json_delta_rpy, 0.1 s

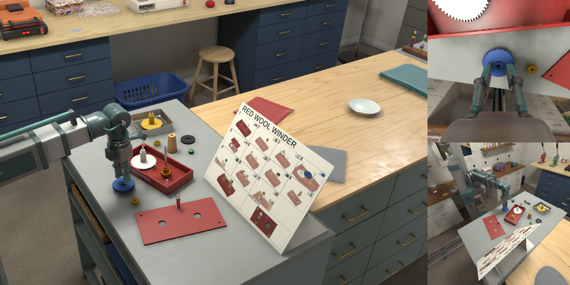R 287 -506 54, 0 -1 -100, -81 -58 0, 31. Base. Camera -911 -515 986, 80 -20 -56, -22 -98 4

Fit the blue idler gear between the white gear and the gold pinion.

{"arm": {"position": {"x": 0.0, "y": -0.1, "z": -4.0}}}
